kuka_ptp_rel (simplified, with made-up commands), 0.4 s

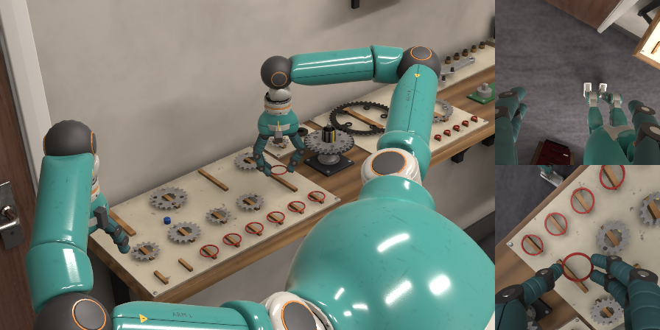R joints 111 109 -76 117 108 -88 3, 415 -388 929, 0 3 -100, 85 52 2, 33, tips 0 -27 145, 12 24 147, -12 23 147. L joints 159 88 -95 110 -53 105 -33, 399 252 1105, 0 0 -100, 0 -100 0, 126, tips 0 75 145, 12 -74 147, -12 -74 147. Torso joints 373. Base. Camera -331 964 1913, 44 -72 -53, -87 -50 -5

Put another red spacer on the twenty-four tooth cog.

R: PTP_REL {A1 1.32, A2 7.86, A3 0.50, A4 -9.93, A5 2.02, A6 -6.52, A7 -16.29}
R: GRIP(18.2)
L: PTP_REL {A1 0.09, A2 -0.03, A3 0.04, A4 -0.06, A5 0.04, A6 0.08, A7 0.03}
